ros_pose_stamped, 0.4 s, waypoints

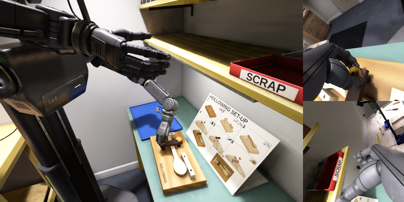R 513 -80 646, 74 65 -16, 59 -75 -30, 81, tips 13 -10 103, 18 89 104, 3 90 105, -11 90 102, -24 88 86. L 410 209 101, 1 1 -100, 19 98 1, 19, tips 17 -24 104, 20 -54 105, 5 -58 105, -8 -34 50, -18 -34 45. Base. Camera 619 -371 703, -34 80 -49, 93 35 -8
right_pose: {position: {x: 0.5133, y: -0.0802, z: 0.6463}, orientation: {x: -0.745, y: -0.156, z: -0.565, w: 0.317}}
right_gripper: {position: 0.0806}
right_thumb: {thumb_x: 0.0125, thumb_y: -0.0104, thumb_z: 0.1033}
right_index: {index_x: 0.0178, index_y: 0.0890, index_z: 0.1043}
right_middle: {middle_x: 0.0033, middle_y: 0.0896, middle_z: 0.1053}
right_ring: {ring_x: -0.0106, ring_y: 0.0899, ring_z: 0.1022}
right_little: {little_x: -0.0236, little_y: 0.0879, little_z: 0.0858}
left_pose: {position: {x: 0.4102, y: 0.2086, z: 0.1009}, orientation: {x: 0.095, y: 0.995, z: 0.003, w: 0.006}}
left_gripper: {position: 0.0192}
left_thumb: {thumb_x: 0.0172, thumb_y: -0.0241, thumb_z: 0.1042}
left_index: {index_x: 0.0198, index_y: -0.0536, index_z: 0.1046}
left_middle: {middle_x: 0.0050, middle_y: -0.0582, middle_z: 0.1053}
left_ring: {ring_x: -0.0082, ring_y: -0.0339, ring_z: 0.0496}
left_little: {little_x: -0.0180, little_y: -0.0340, little_z: 0.0449}
base: {forward: 0.0000, left: 0.0000, turn_left: 0.000}

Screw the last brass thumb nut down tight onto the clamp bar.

right_pose: {position: {x: 0.5151, y: -0.0796, z: 0.6456}, orientation: {x: -0.745, y: -0.156, z: -0.565, w: 0.317}}
left_pose: {position: {x: 0.4143, y: 0.2077, z: 0.1031}, orientation: {x: 0.241, y: 0.970, z: -0.007, w: 0.007}}
left_gripper: {position: 0.0050}
left_thumb: {thumb_x: 0.0107, thumb_y: -0.0317, thumb_z: 0.1025}
left_index: {index_x: 0.0193, index_y: -0.0505, index_z: 0.1039}
left_middle: {middle_x: 0.0052, middle_y: -0.0522, middle_z: 0.1037}
left_ring: {ring_x: -0.0082, ring_y: -0.0349, ring_z: 0.0476}
left_little: {little_x: -0.0178, little_y: -0.0338, little_z: 0.0438}
base: {forward: 0.0003, left: -0.0001, turn_left: -0.001}
